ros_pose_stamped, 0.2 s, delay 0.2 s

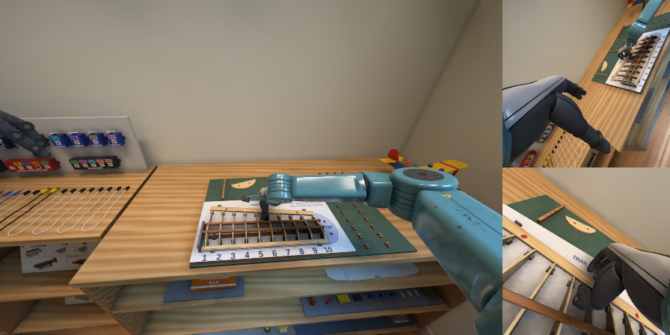R 586 -210 18, 3 14 -99, 92 -39 -2, 17, tips 17 25 106, 17 70 107, 6 44 72. L 478 257 368, 0 0 -100, -76 65 0, 96, tips 15 12 123, 21 -106 124, 4 -106 125. Base. Head -19 32. Camera 176 -29 489, 81 -27 -52, -32 -95 0
right_pose: {position: {x: 0.5864, y: -0.2101, z: 0.0184}, orientation: {x: -0.831, y: -0.552, z: -0.054, w: 0.050}}
right_gripper: {position: 0.0169}
right_thumb: {thumb_x: 0.0166, thumb_y: 0.0248, thumb_z: 0.1056}
right_index: {index_x: 0.0170, index_y: 0.0699, index_z: 0.1069}
right_middle: {middle_x: 0.0061, middle_y: 0.0436, middle_z: 0.0717}
left_pose: {position: {x: 0.4776, y: 0.2567, z: 0.3683}, orientation: {x: 0.420, y: -0.907, z: 0.000, w: 0.000}}
left_gripper: {position: 0.0960}
left_thumb: {thumb_x: 0.0152, thumb_y: 0.0120, thumb_z: 0.1231}
left_index: {index_x: 0.0212, index_y: -0.1057, index_z: 0.1242}
left_middle: {middle_x: 0.0041, middle_y: -0.1062, middle_z: 0.1253}
base: {forward: 0.0000, left: 0.0000, turn_left: 0.000}
head: {pan: -0.328, tilt: 0.551}

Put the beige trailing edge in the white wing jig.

right_pose: {position: {x: 0.5862, y: -0.2101, z: 0.0601}, orientation: {x: -0.831, y: -0.552, z: -0.054, w: 0.050}}
right_gripper: {position: 0.0166}
right_thumb: {thumb_x: 0.0166, thumb_y: 0.0245, thumb_z: 0.1068}
right_index: {index_x: 0.0171, index_y: 0.0698, index_z: 0.1079}
right_middle: {middle_x: 0.0063, middle_y: 0.0435, middle_z: 0.0746}
left_pose: {position: {x: 0.4776, y: 0.2568, z: 0.3681}, orientation: {x: 0.420, y: -0.907, z: 0.000, w: 0.000}}
base: {forward: 0.0000, left: -0.0002, turn_left: 0.000}
head: {pan: -0.326, tilt: 0.551}
